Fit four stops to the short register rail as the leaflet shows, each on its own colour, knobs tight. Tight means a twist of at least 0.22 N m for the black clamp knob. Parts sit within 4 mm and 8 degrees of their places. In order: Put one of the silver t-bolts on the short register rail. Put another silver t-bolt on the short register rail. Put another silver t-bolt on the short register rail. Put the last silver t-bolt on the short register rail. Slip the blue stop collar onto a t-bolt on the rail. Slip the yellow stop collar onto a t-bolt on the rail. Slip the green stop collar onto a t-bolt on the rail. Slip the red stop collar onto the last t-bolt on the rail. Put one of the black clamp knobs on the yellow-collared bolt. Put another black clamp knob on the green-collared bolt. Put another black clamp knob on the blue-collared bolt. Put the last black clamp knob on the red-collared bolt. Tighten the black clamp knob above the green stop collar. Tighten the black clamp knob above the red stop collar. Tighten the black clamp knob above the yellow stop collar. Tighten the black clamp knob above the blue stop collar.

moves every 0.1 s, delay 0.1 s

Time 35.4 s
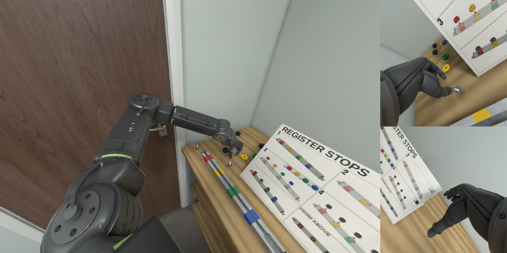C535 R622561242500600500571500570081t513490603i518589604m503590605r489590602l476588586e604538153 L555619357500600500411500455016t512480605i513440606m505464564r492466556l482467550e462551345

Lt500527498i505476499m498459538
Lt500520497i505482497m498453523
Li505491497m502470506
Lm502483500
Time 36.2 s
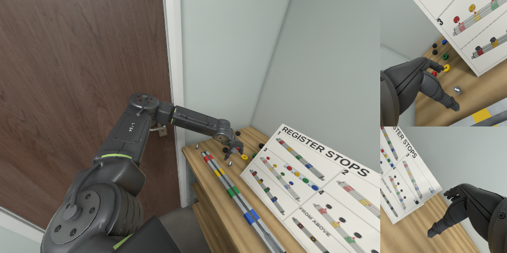C535 R622561242500600500571500570081t513490603i518589604m503590605r489590602l476588586e604538153 L555619357500600500411500455081t512509604i519416606m505415606r492466556l482467550e462551345

L499495499500512500500m500512500
L499494500500517500500i500508499m500512500e498494499
L499493500500521500500t500496499i500509500m500512500
L499492501500523500500t500497499i500510500m500512500
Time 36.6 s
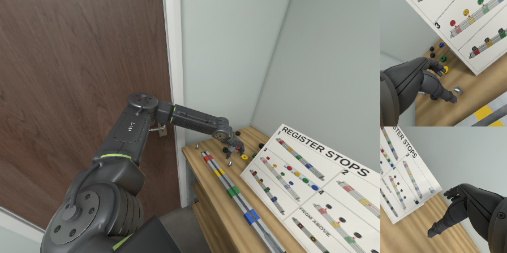C535 R622561242500600500571500570081t513490603i518589604m503590605r489590602l476588586e604538153 L555618356500600500406500465057t512496606i520425606m505428606r492466556l482467550e462551345

L499494501500525500500t500492500i500511500m500512500
L499496502500527499500t500490500i500512500m500506500
L499499503500529499500t500491500i500506500m500504500
L499499503500530499500t500491500i500505500
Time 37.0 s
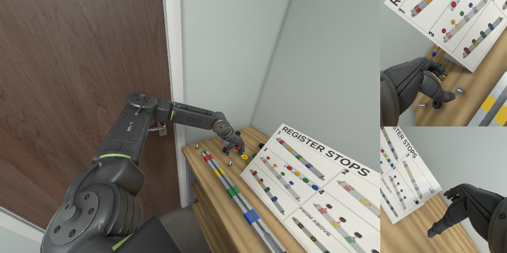C535 R622561242500600500571500570081t513490603i518589604m503590605r489590602l476588586e604537153 L555615357500600500400500497034t512488605i520441606m505442606r492466556l482467550e462552345

L499499503500531500500t500499499m500502499
L499499503500532500500t501495499i499505499m500504499r500500499l500500499
L499501503500531500500t500497500i500501500m500501500r499500500
L499503502500529499500t500495500m500499500r499500500e520510501
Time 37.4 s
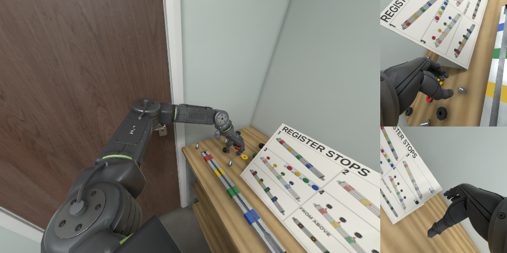C535 R622561242500600500571500570081t513490603i518589604m503590605r489590602l476588586e604537153 L555615359499600500406500533025t513482604i520445605m505445605r492466555l482467550e466558345

L499508502500524499500t500499500i500499500m500499500r500500501
L499513501500519500500t500497500i500499500m500499500l500500501
L499517501500513500500
L499517500
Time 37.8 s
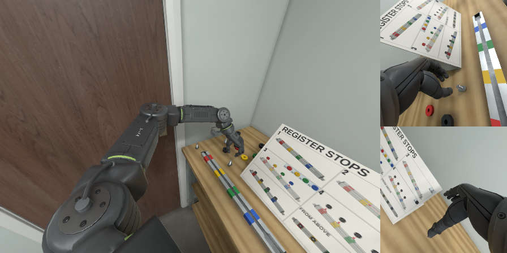C535 R622561242500600500571500570081t513490603i518589604m503590605r489590602l476588586e604538153 L555619359500600499418500557022t513479605i520444605m505444605r492466556l482467550e472561345

L499514500501503500500
L499510500r500500499
hold
L499503499
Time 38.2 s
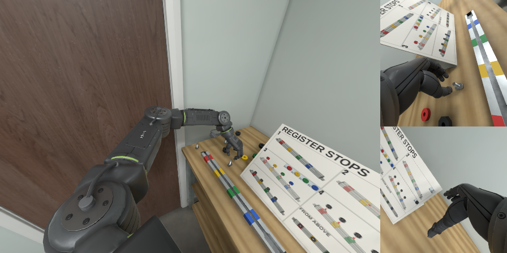C535 R622561242500600500571500570081t513490603i518589604m503590605r489590602l476588586e604538152 L555624360500600500420500561021t513477605i520444606m505444605r492466556l482467550e473564345

hold
hold
hold
hold
hold
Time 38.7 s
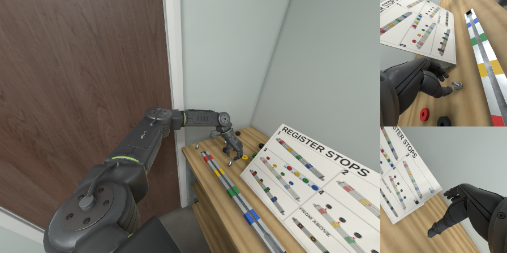C535 R622561242500600500571500570081t513490603i518589604m503590605r489590602l476588586e604538153 L555624360500600500420500561021t513477605i520444606m505444605r492466555l482467550e473564345

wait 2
L498507498
L498514496t500497500i500504500m500502500
L498518495t500495500i500506500m500505500
L499517496t500495500i500506500
L499513497t500495500i500506500m500505500
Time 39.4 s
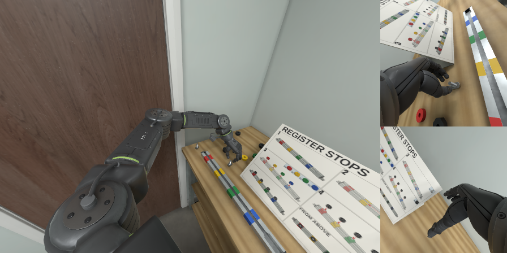C535 R622561242500600500571500570081t513490603i518589604m503590605r489590602l476588586e604538153 L555629359500600500420500560014t513474605i520448606m505447605r492466555l482467550e473566345

L499508499t500495500i500506500m500505500
Lt500495500i500506500m500505500
Lt500495500i500506500m500505500
Lt500500499i500502499m500505500
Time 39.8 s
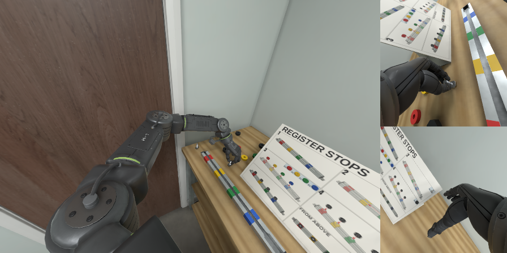C535 R622561242500600500571500570081t513490603i518589604m503590605r489590602l476588586e604538153 L554632358500600500420500561004t513470605i520454606m505453605r492466555l482467550e473567345

Lt500497499i499504499m500501500
Lt501492497i499505498m500502498r500500499l500500499
Lt501490497r500500497l501500498
hold
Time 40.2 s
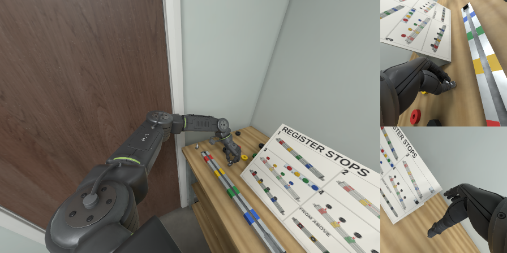C535 R622561242500600500571500570081t513490603i518589604m503590605r489590602l476588586e604538153 L555632358500600500420500561002t513469605i521456606m505454605r492466555l482467550e473567345

Lt501492498m500503499l501500498
Lr500500498l500500498
Lt501493498m500504498r500500498l500500498
L499495499500498500500
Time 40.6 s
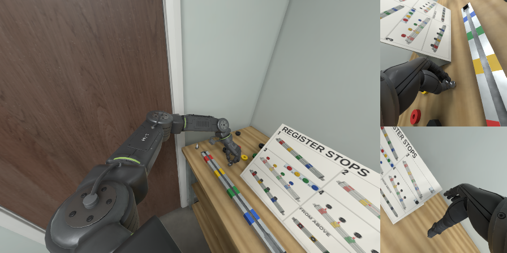C535 R622561242500600500571500570081t513490603i518589604m503590605r489590602l476588586e604538153 L555632358500600500420500561001t512468604i521456606m505454605r492466552l482467547e473567345

L499487499500494500500t501494498r500499498l500499498e495489501
L499474498500486500500m499503499
L499460497500478500500i498503499
L500457489500474500500
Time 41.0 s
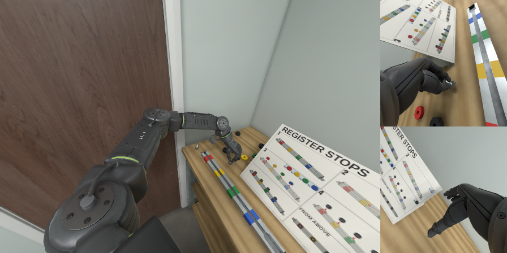C535 R622562242500600500571500570081t513490603i518589604m503590605r489590602l476588586e604538152 L554627358500600500415500552001t512468604i521456606m505454605r492466550l482466545e471565345

L501464478500473500500t501493498i498504499m500504498r500499500
L504477463500474500500i499505498e484472498
L507487449499473500500t501492498i499506498r500499499l500499499
L510493439499473499500i499505498
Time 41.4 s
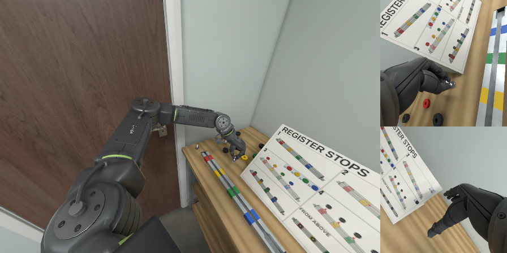C535 R622561242500600500571500570081t513490603i518589604m503590605r489590602l476588586e604538153 L556615348499600501402499520001t512468605i520456606m505454605r492465549l482466545e463552345

L513497433499472499500
L515499432499472499500
L517500433499471499500
L520500435499470499500
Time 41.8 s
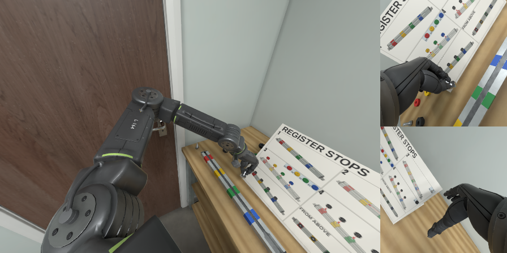C535 R622561242500600500571500570081t513490603i518589604m503590605r489590602l476588586e604537153 L560615329498600501400498492000t512468605i521456606m505454605r492465549l482465544e467547345

L521501436500470498500e562504493
L522501437500469498500e571504487
L521501437500469498500e578496477
L519502441499471499500e579489467
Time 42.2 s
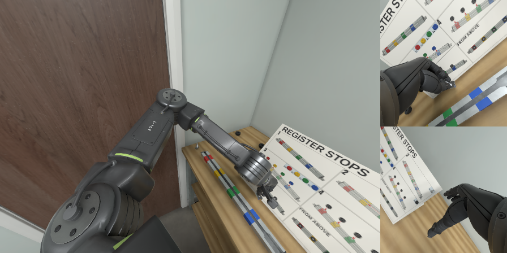C535 R622561242500600500571500570081t513490603i518589604m503590605r489590602l476588586e604538153 L568616304499600500411499454000t512468605i521456606m505454605r492465549l482465544e493547341

L515506450500475499500e571482461
L511512464500481499500e556482463
L506518479500488499500e538492472
L502518490e521501485
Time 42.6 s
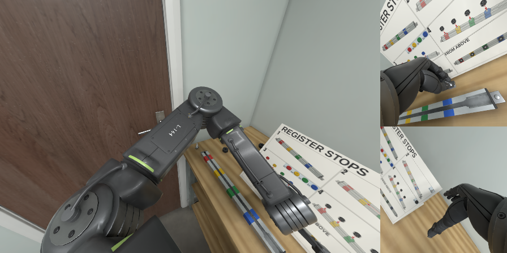C535 R622561243500600500571500570081t513490603i518589604m503590605r489590602l476588586e603538153 L572620291500600500425500434000t512468605i521456606m505454605r492465549l482465544e513542329

L499514497500498500500
L498508500
hold
L499501500
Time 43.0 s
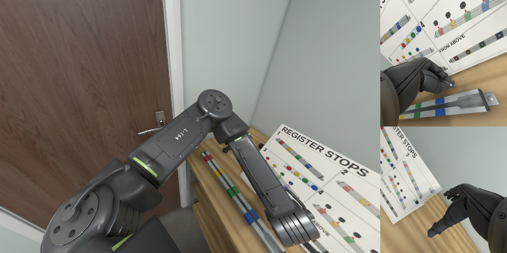C535 R622562243500600500571500570081t513490603i518589604m503590605r489590602l476588586e604538153 L573623290500600500426500432000t512468605i521456606m505454605r492465549l482465544e515543328

hold
hold
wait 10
L495499493500498500500e506493493
L491499485500497500500e512486485
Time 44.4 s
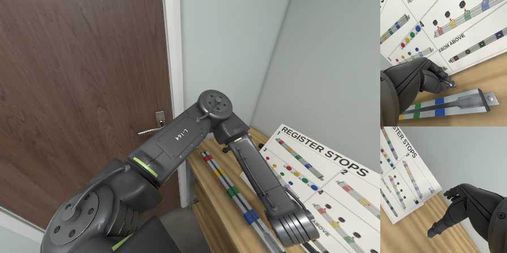C535 R622562243500600500571500570081t513490603i518589604m503590605r489590602l476588586e604538153 L573624290500600500426500432000t512468605i521456606m505454605r492465549l482465544e516543327

L486499474500495500500t502492497m500504498e520479475
L484499469500494500500e524477467
L485503473500495500500e521486472
L489508481500497500500e516497481
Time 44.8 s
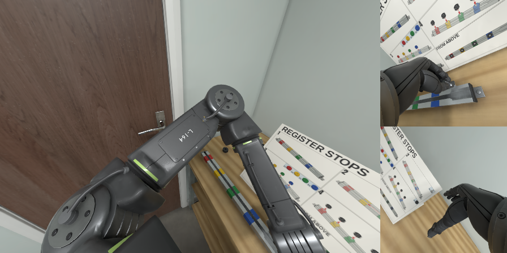C535 R622561243500600500571500570081t513490603i518589604m503590605r489590602l476588586e603538153 L569623281500600500430500428000t513468604i521456606m505454605r492465549l482465544e523536318

L494512491
L496515497
L498513500
L498510501
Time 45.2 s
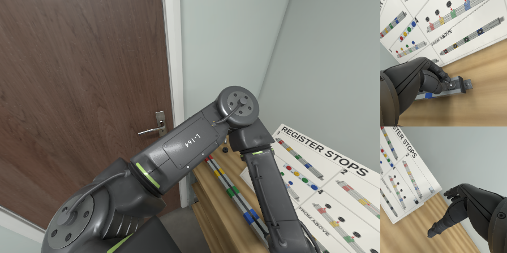C535 R622561243500600500571500570081t513490603i518589604m503590605r489590602l476588586e604537153 L567628278500600500431500427000t513468604i521456606m505454605r492465549l482465544e526539316

L497506503
L496503506
L494501510
L492501515
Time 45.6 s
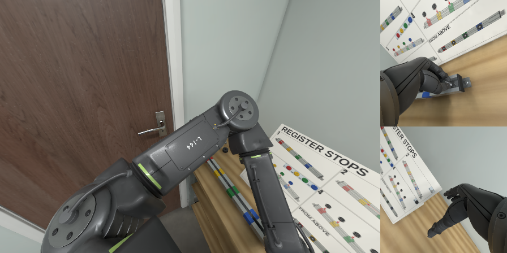C535 R622561243500600500571500570081t513490603i518589604m503590605r489590602l476588586e604538153 L566630279500600500431500427000t513468604i521456606m505454605r492465549l482465544e525540317

L490501520
L487500526e482494516
L483500536e474492522
L478500546e465490527
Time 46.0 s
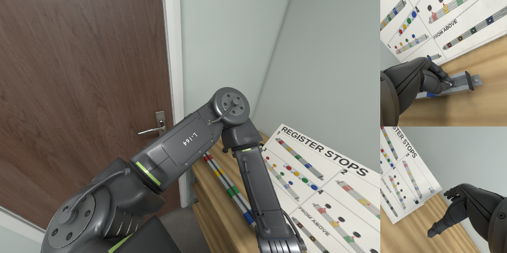C535 R622561243500600500571500570081t513490603i518589604m503590605r489590602l476588586e604538153 L563630286500600500431500427000t513468604i521456606m505454605r492465549l482465544e519538323

L475500553e457491530
L473500556
L473500556e441505535
L473500556e430517538
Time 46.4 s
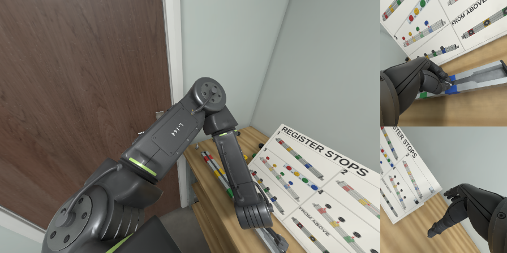C535 R622561243500600500571500570081t513490603i518589604m503590605r489590602l476588586e604538153 L556630303500600500431500427000t513468604i521456606m505454605r492465549l482465544e503536334

L473500557e423527535
L473500557e420532528
L473500557e421533519
L473501557e423534511
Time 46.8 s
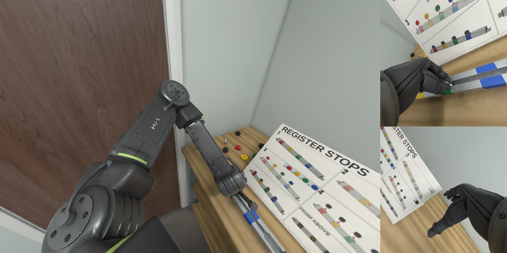C535 R622561242500600500571500570081t513490603i518589604m503590605r489590602l476588586e604538153 L547629322500600499431499427000t513468604i521456606m505454605r492465549l482465544e476545344

L474500557e430533503
L474500557e437531497
L473500557e447523493
L473500557
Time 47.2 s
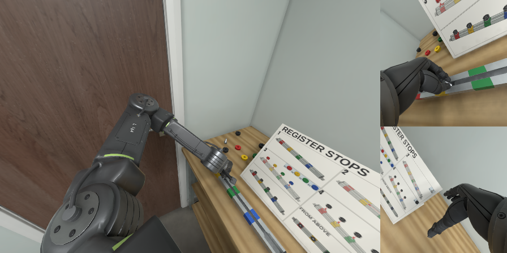C535 R622561243500600500571500570081t513490603i518589604m503590605r489590602l476588586e604537153 L539629341500600499431499427000t513468604i521456606m505454605r492465549l482465544e454555344

L474500557
L475500554
L480500543
L486500529
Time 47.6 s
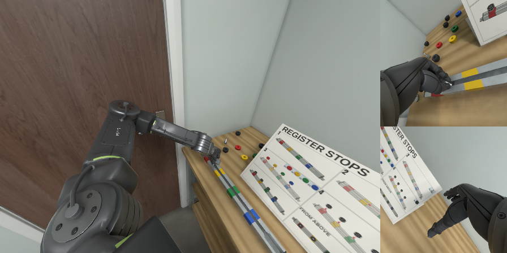C535 R622561243500600500571500570081t513490603i518589604m503590605r489590602l476588586e604538153 L531629358500600499431500427000t513468604i521456606m505454605r492465549l482465544e445557342

L492500516
L496500508
Le499503500
hold
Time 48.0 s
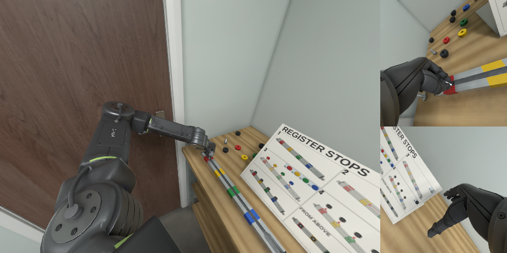C535 R622561243500600500571500570081t513490603i518589604m503590605r489590602l476588586e604537153 L528629366500600500431500427000t513468604i521456606m505454605r492465549l482465544e441557341

hold
hold
hold
L500499500t501496499i499502499m500502499
L500496500500499500500t500499500i500500501m500501500
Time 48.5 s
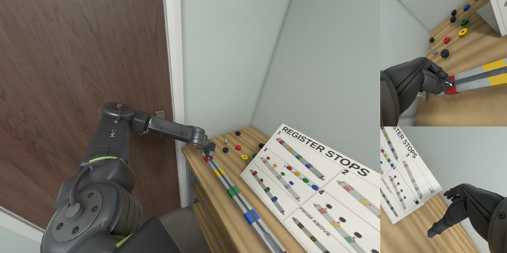C535 R622561243500600500571500570081t513490603i518589604m503590605r489590602l476588586e604537153 L527629366500600500431500427001t513468604i521456606m505454605r492465549l482465544e441558341

L500490500500495500500t500501500i500499500m500499500
L499483500500490500500
L498472501500482500500m500499500
L495466504500475500500t500501500i500499500m500498500
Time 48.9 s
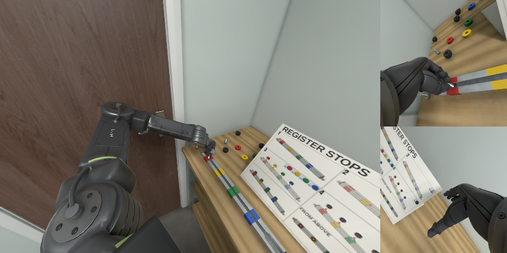C535 R622561242500600500571500570081t513490603i518589604m503590605r489590602l476588586e604537153 L527626366500600500437500423004t512470605i521455606m505453605r492465549l482465544e441557340

L488468516500470500500t500507500i500490500m500492500r500500502l500500501
L480476530501469500500t500508500i500489500m500492500r500500503l500501503
L472486542500469500500
L468495548500470500500i499496500m500497500r499500503l500500502
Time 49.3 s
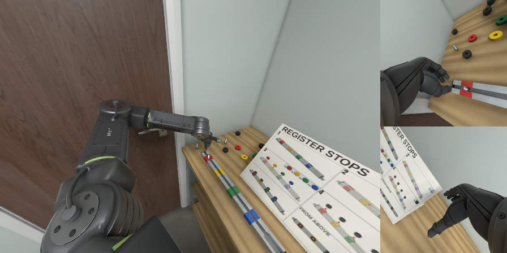C535 R622561243500600500571500570081t513490603i518589604m503590605r489590602l476588586e604537153 L523616373500600500466500406017t512476605i521446606m505446605r492465551l482466546e441555341

L469505545500474500500l501501502e503499501
L474514538501478501500r500500502l501501503
L482519525501486501500
L490521514501492501500
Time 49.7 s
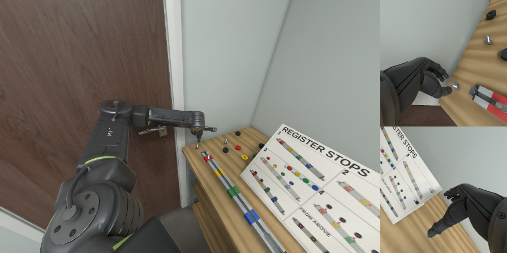C535 R622561242500600500571500570081t513490603i518589604m503590605r489590602l476588586e604538153 L513619388500600500497500400021t512478605i520444606m505444605r492465554l482467549e442555341

L495517505r500501501
L498510502
L499505500
Lr500501501
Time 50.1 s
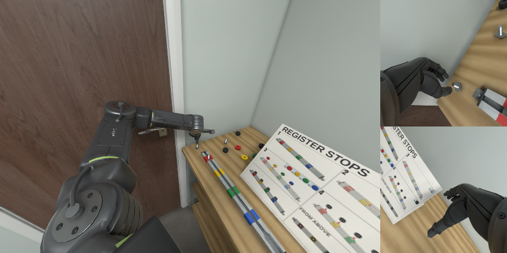C535 R622561242500600500571500570081t513490603i518589604m503590605r489590602l476588586e604538153 L512624390500600500499500400021t512478605i520444606m505444605r492466555l482467550e444557341

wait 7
L500499499
L500499498
hold
hold
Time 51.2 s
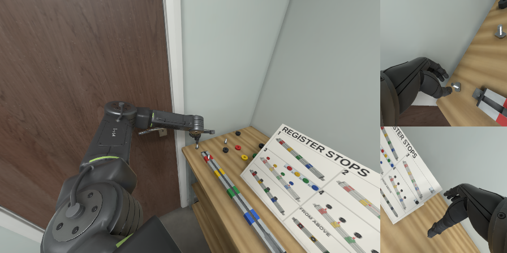C535 R622561242500600500571500570081t513490603i518589604m503590605r489590602l476588586e604538153 L512624390500600500499500400021t512478605i520444606m505444605r492466556l482467550e444557341

hold
L501507500
L502514500t500497500i500504500m500502500
L502518500t500495500i500506500m500504500
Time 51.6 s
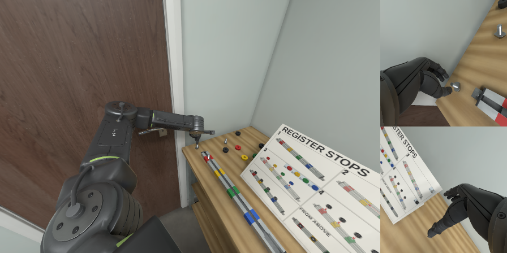C535 R622561242500600500571500570081t513490603i518589604m503590605r489590602l476588586e604538153 L513625390500600500499500400021t512478605i520444606m505444605r492466556l482467550e444557341

L501517499t500495500i500506500m500504500
L500512499t500495500i500506500m500505500
L499507499t500495500i500506500m500505500
Lt500495500i500507499m500505500
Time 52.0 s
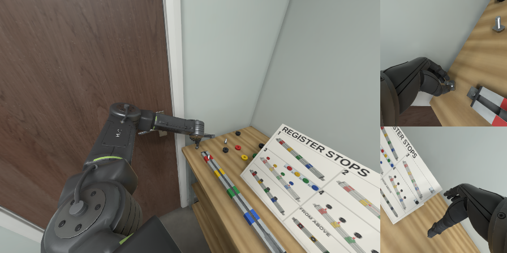C535 R622561242500600500571500570081t513490603i518589604m503590605r489590602l476588586e604538153 L513631390500600500499500400009t513472605i520452606m505449605r492466556l482467550e446559342

Lt500495500i500506499m500505500
Lt500500499i500502499m500505500
Lt501496498i499502499m500501499
Lt501491497i499503499m500502498r500500498l500500498
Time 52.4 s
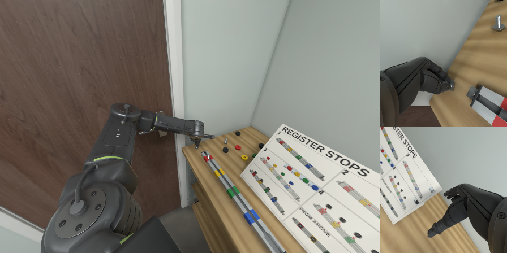C535 R622561242500600500571500570081t513490603i518589604m503590605r489590602l476588586e604538153 L513631390500600500499500400003t512470605i520456605m505454606r492466556l482467550e446559342

Lt501492498i499502500m500500499
Lm500501499r500500497l500500498
Lt500496499i499503499m500503499l500500498
Lr500500498
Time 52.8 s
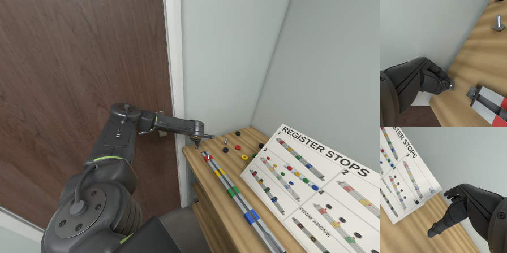C535 R622561242500600500571500570081t513490603i518589604m503590605r489590602l476588586e604538153 L513631390500600500499500400002t513468604i520456606m505452605r492466553l482467548e446559342

hold
L500496500500502500500t501495499r500499498l500499499
L500488499500506500500t501494498l500499499
L500476498500513499500m500504498l500499499
